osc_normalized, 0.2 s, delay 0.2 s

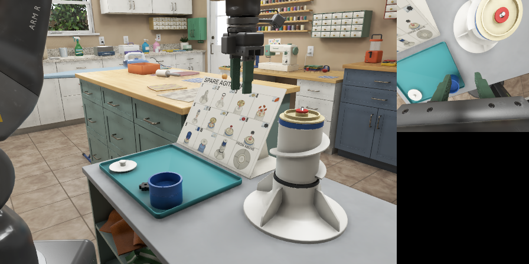R 412 -423 315, 1 0 -100, -94 -35 -1, 46. Base. Camera -296 -319 437, 95 0 -31, -1 -100 -2

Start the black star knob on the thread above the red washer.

[0.092, 0.296, -0.173, 0.002, 0.002, 0.244, 0.17, 0.000, 0.000, 0.000]
